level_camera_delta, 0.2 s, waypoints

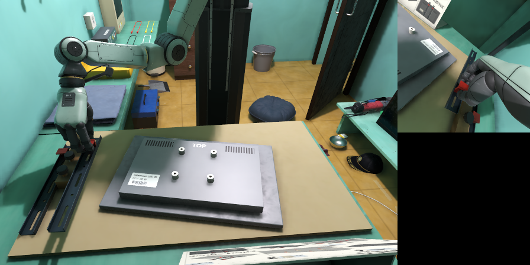R -335 490 570, 0 100 1, 5 1 -100, 15, tips 20 39 147, 30 74 150, 8 72 150, -13 52 68. Base. Camera 595, -1 62 78, 100 1 0

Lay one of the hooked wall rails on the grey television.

R572493521500499500485t504530488i497482494m499485492r500500500 B500500499
